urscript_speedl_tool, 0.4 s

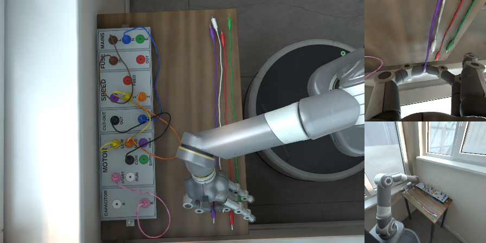R 71 1315 -93, 18 82 -55, 98 -18 6, 4, tips 0 -16 158, 30 102 174, 0 12 160, -30 102 173. Base. Camera 1373, -1 99 12, 100 1 0

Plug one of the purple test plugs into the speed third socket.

speedl(in_tool([-0.003, 0.000, -0.005, 0.00, 0.00, -0.01]), a=5)
rq_move(254)
set_thumb([0.000, 0.000, 0.000])
set_index([0.000, 0.000, 0.000])
set_middle([0.000, -0.001, -0.003])
set_ring([0.000, -0.011, 0.003])
set_base([0.000, 0.000, 0.000])
